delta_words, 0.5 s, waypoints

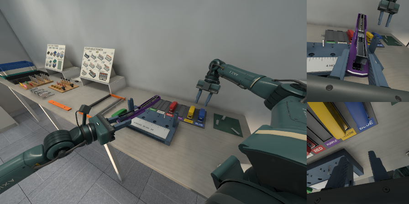R 277 333 494, -27 92 -27, 73 2 -68, 40. L -117 299 317, 70 20 69, 70 -1 -71, 34. Base. Camera 1343, 0 55 83, 100 0 0

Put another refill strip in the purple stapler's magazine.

R right 110 down 57 away 13 tipaway 9 ccw 1 tipright 8 L right 0 tipaway 0 close 14 B500500500
